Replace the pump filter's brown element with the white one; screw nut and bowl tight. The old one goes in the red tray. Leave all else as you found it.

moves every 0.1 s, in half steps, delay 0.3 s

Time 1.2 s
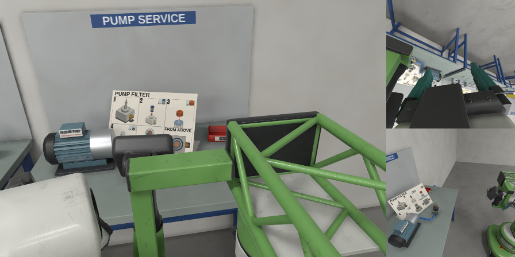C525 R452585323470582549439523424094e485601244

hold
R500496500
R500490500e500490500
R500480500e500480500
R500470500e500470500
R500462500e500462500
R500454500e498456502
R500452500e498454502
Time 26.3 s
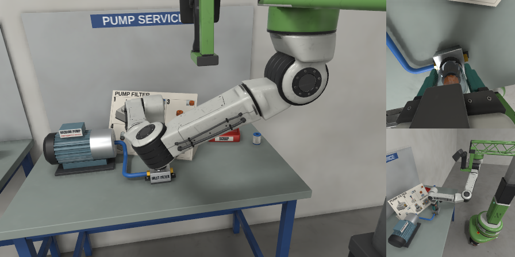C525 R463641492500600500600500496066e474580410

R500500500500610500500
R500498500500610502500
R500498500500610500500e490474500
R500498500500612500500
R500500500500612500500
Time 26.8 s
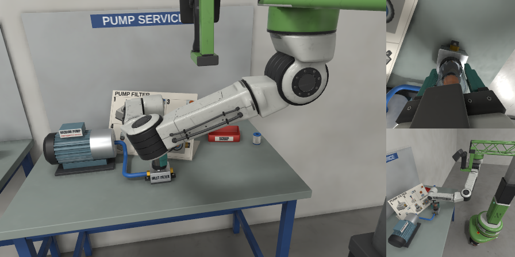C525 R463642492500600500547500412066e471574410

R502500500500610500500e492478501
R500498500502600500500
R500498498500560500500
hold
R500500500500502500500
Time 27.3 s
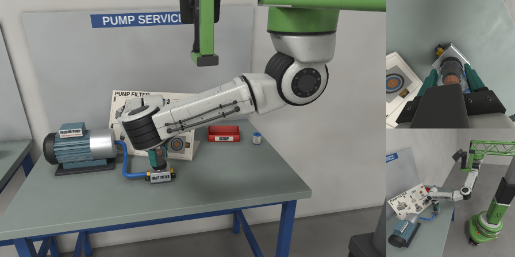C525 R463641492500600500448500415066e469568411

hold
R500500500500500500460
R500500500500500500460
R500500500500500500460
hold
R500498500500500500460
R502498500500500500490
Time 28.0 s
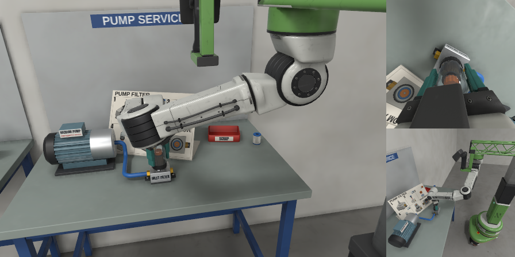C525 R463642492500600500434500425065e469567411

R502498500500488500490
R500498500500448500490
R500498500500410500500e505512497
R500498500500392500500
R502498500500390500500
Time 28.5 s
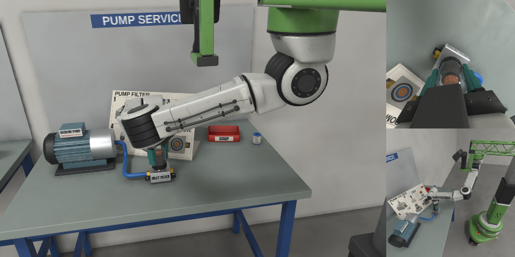C525 R462642492500600500441500420058e469567411

R502498500500390500500e507518497
R502498500500390500500
R500498500500388500500
R500498500500388500500
R500498500502390500500e511522498
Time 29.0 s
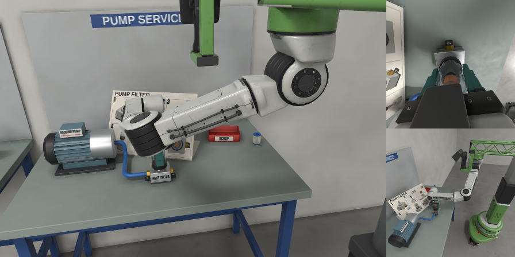C525 R462641492500600500536500407058e470572410

R500498500502390500500
R500498502502388500500
R500498502502388500500e514528500
R500498502502390500500
R500498502502390500500
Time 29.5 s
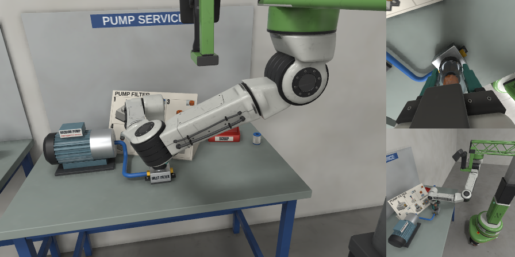C525 R463641492500600500599500484058e473579410

R500498502502388500500e516528503
R500498502500388500500
R500498500500390500500
R500498500500390500500
R500498500500390500500e519528507
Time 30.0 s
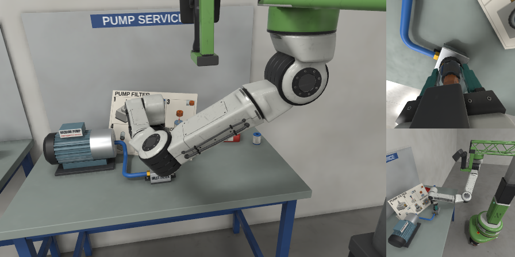C525 R463641492500600500564500577058e478587411

R500498500500390500500
R500498500500388500500
R500498500500388500500e525528510
R500496500500390500500
R500496500500390500500
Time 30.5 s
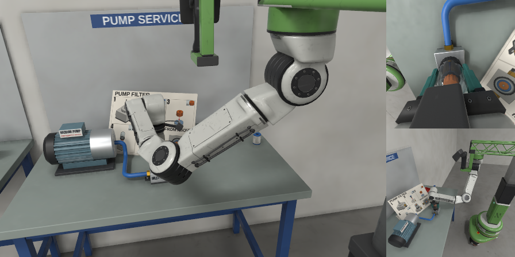C525 R463641492500600500466500594058e483595413

R500494500500388500500e522524514
R500494500500400500500
R500498500500440500500
hold
hold
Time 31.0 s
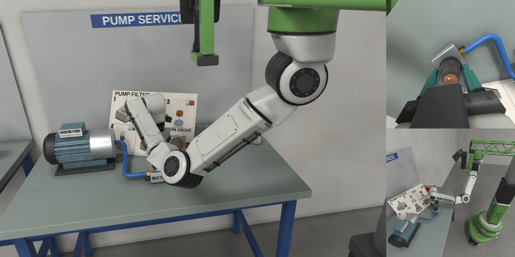C525 R462640492500600500402500519058e490603416

R502494500500504500500
R502474500500514500500
R500452500500528500500e472472497
R500428500500554500500e443438486
R500414500500576500500e421402476
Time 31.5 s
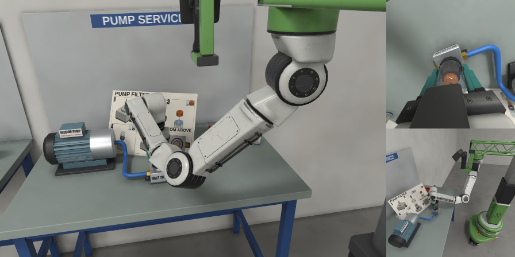C525 R463639492500600500400500504058e492604417

R498408498500584500500e417378474
R505412497500588498500e427370474
R529438485500590498500e445382464
R554474471500590498500e467416456
R565514464500588498500e491468458
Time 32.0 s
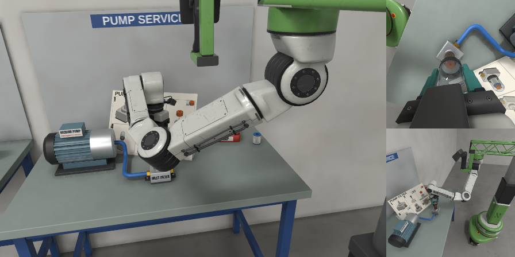C525 R463619492499600500420499560058e477585413

R567542465498588498500e504506464
R567558467498590500500e510520467
R562562468500590500500e511522469
R560564470500588498500e511518473
R556568471500588500500e508514477
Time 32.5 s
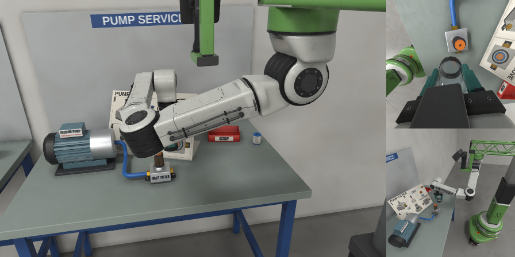C525 R477619484500600500492500600058e469568403

R551570472500588500500e511520482
R545572475500586500500e513524484
R533568483500574500500
R518558491500558500500
R507534497500532500500
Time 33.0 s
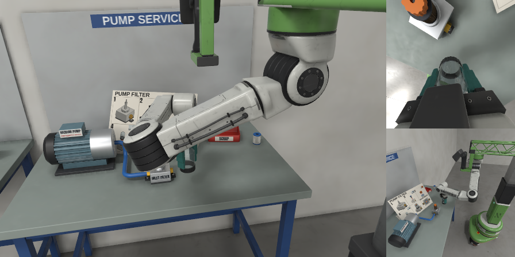C525 R492638476500600500568500573058e472574396

R502510498500510500500
hold
hold
hold
hold
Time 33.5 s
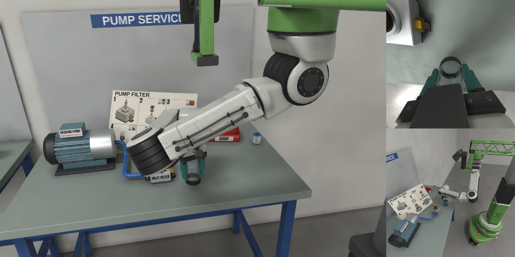C525 R496648474500600500589500545058e474577396

R500522500
R500542500
R502536500
R500516500
R500506500
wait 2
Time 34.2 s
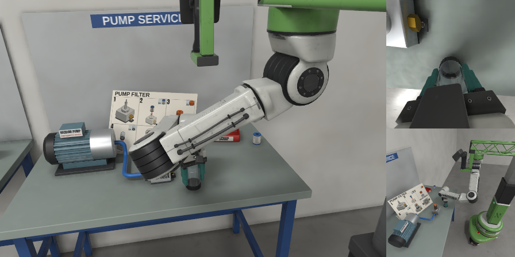C525 R496654474500600500589500545058e475580396

R500498500
hold
hold
R500498500500500500514
R500500500500500500508
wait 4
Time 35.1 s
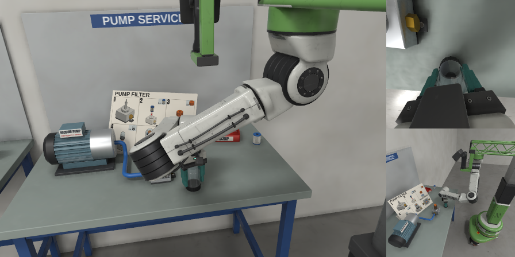C525 R496655474500600500589500545058e475580396

R500486500500508500500
R500464500500524500500
R500444498500546500500
R500430498500570500500
R498422502500586500500
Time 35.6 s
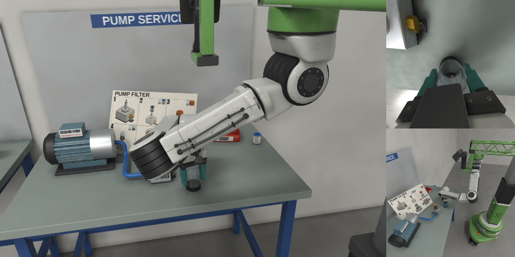C525 R496653474500600500591500541066e475579396

R495420503500592500500e472416511
R482428509500594500500e477418514
R462440520500594500500
R446454529500594500500
R435464534500594500500
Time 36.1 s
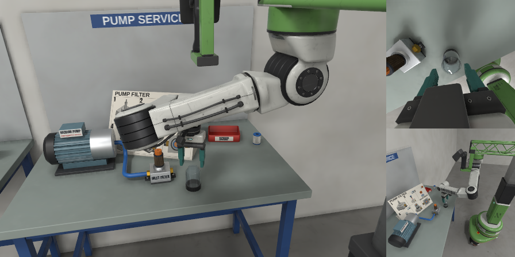C525 R495634475500600500596500470066e468562398

R431472535500594500500
R431478537500594500500e498502522
R431484537500594500500
R429492537500594500500
R436508532502592502500e502522523
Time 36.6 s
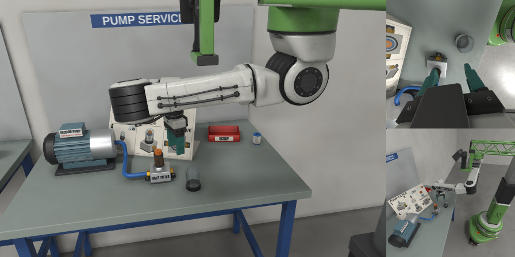C525 R479623483500600500538500407066e465548403

R454534523502588500500e505538519
R473550514502572500500
R489550506502548502500
R500534502500526502500
R500514498
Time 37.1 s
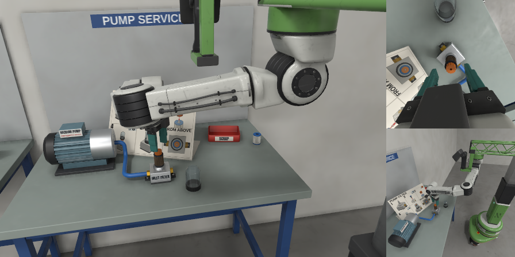C525 R463626491501600500456500410066e465553410

hold
R500500498
hold
R502500500502500500460
R502500500502500500460
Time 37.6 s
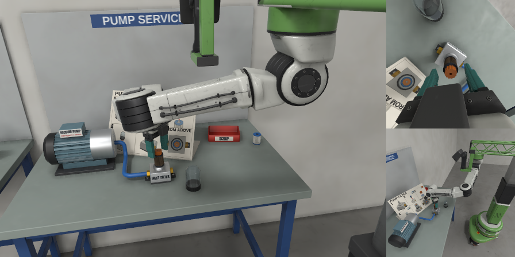C525 R462632492500600500442500419066e466557411

R500498500500500500460
hold
hold
R500500500500500500460
R500500500500500500460
R500500500500500500460
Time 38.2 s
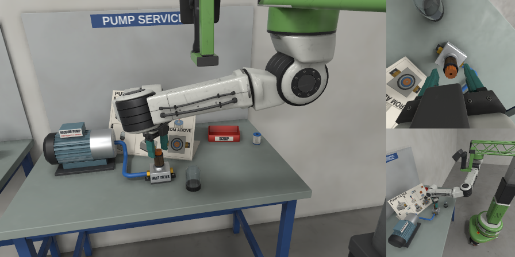C525 R463632492500600500442500419058e466557411

hold
hold
hold
hold
R502500500500476500500
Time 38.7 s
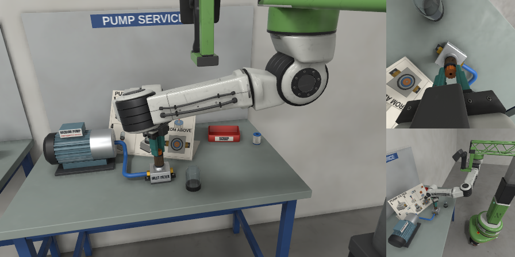C525 R462632492500600500442500419026e466557411

R502500500500434500500
R502500500500402500500e502510498
R500500500500394500500
R500500500500392500500
R502500500500392500500e504516501
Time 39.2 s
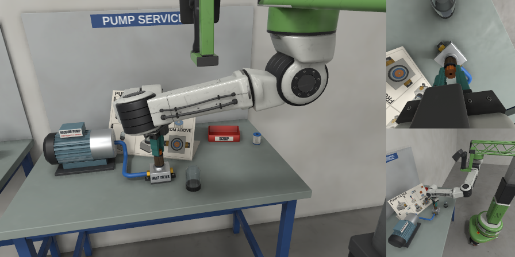C525 R462632492500600500470500405026e466558411

R502500500500394500500
R502500500500394498500e504516499
R502500500500392498500
R500500500500392498500e504516499
R500500500500394498500
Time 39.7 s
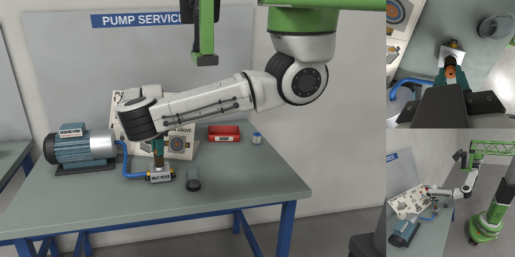C525 R462632492500600500565500424026e467562410

R500500500500394498500
R502500500500392498500e506520499
R500500500500392498500
R500500500500394498500
R500500500500394498500e508522499
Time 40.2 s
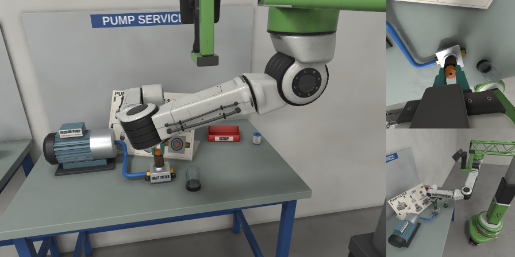C525 R463632492500600500599500514026e469567410

R500500500502392498500
R500500500502392500500
R500500500502392500500e510526500
R500500500502394500500
R500500500502394500500
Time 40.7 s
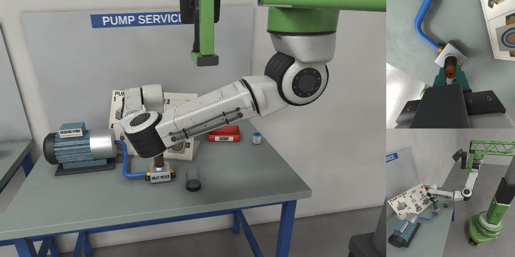C525 R463632492500600499542501591026e471572410

R500500500502392500500e512526500
R500500500502392500500
R500500500502394500500
R500500500500394500500e516528503
R500500500500394500500
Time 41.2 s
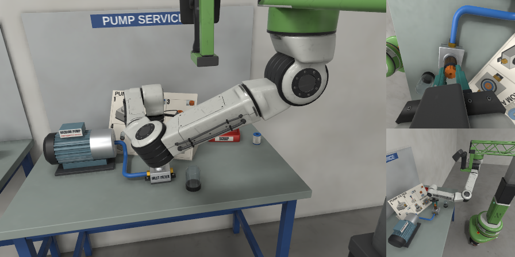C525 R463632492500600500445501584026e474580410

R500500500500418500500
R500500500500460500500
hold
R500500500500498500500
hold
